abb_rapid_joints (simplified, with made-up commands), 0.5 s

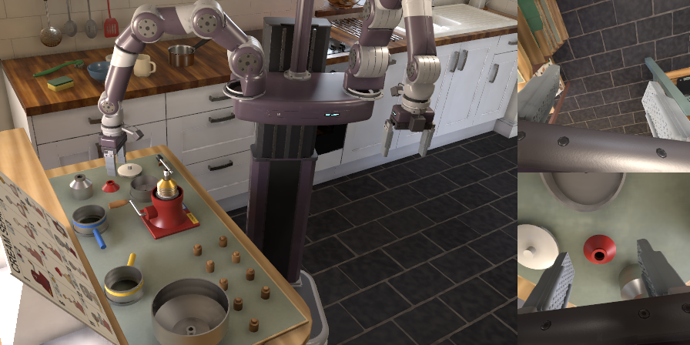R joints 91 47 38 75 1 20 13, 54 -591 110, 1 1 -100, 97 -26 1, 72. L joints 2 13 14 112 0 41 -2, 404 196 363, 0 0 -100, 0 100 0, 94. Torso joints 924. Base. Camera 1521 -371 1012, -84 14 -53, 12 99 6
T_ROB_R: MoveAbsJ [91.1,46.7,37.8,75.4,1.3,20.4,12.5], v10, fine, tool0;
T_ROB_R: g_MoveTo 72.2;
T_ROB_L: MoveAbsJ [1.6,13.1,14.1,111.6,0.1,41.3,-1.7], v10, fine, tool0;
T_ROB_L: g_MoveTo 94.0;
Set_torso [924.1];
Set_base [0.0,0.0,0.0];

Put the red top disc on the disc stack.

T_ROB_R: MoveAbsJ [93.4,53.3,35.8,69.3,0.5,21.4,11.4], v80, fine, tool0;
T_ROB_L: MoveAbsJ [1.6,13.1,14.1,111.6,0.0,41.3,-1.7], v10, fine, tool0;
Set_base [-0.2,-0.1,0.0];
